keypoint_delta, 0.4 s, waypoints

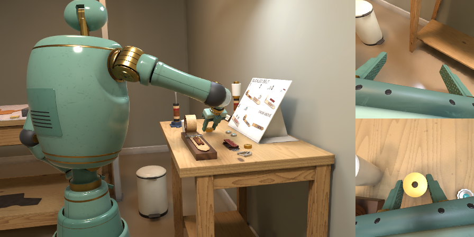R 146 310 1449, -24 81 54, 92 0 40, 46. L -414 601 1507, 65 54 54, 58 12 -81, 110. Base. Camera 1201, -1 17 98, 100 4 0

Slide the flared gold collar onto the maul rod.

R493353562509500504488500495 L500500500 B500500500
